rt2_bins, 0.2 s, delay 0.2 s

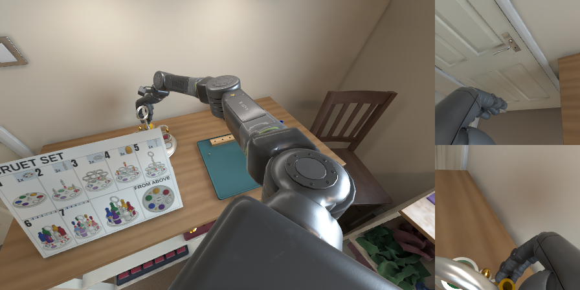R 667 -365 113, -5 29 -95, 99 16 0, 12, tips 15 32 124, 24 56 125, 6 61 125, -10 43 55, -22 42 51. L 566 210 458, 0 0 -100, -100 0 0, 96, tips 15 12 123, 21 -106 124, 4 -106 125, -13 -107 122, -28 -104 102. Base. Head -54 46. Camera 53 -66 604, 39 -56 -73, -81 -59 2

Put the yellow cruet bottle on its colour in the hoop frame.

0 128 128 128 128 128 131 222 127 123 129 128 131 129 128 132 129 128 128 128 128 128 128 128 128 128 128 128 128 0 128 128 128 128 128 128 128 128 128 128 128 128 128 128 128 128 128 128 128 128
